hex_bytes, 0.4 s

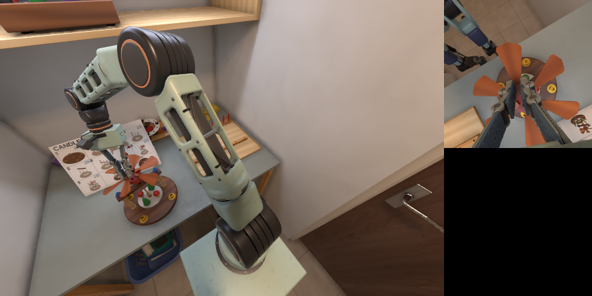R -373 489 311, 10 94 -32, -96 1 -28, 11. Base. Camera 789, 0 74 67, 100 0 0

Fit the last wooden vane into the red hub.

7FE808828800800800F0C800800800
